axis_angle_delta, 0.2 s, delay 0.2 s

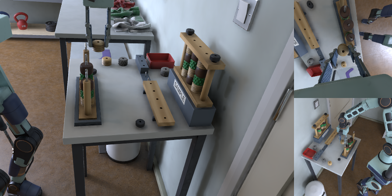R 440 155 198, 0 0 -100, -92 -39 0, 42. Camera 726 -631 541, -9 82 -57, 98 19 11

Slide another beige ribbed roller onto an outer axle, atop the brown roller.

position: -1.1 -1.6 1.5; rotation: -0.37 0.93 0.05 0.4; gripper: 3.0
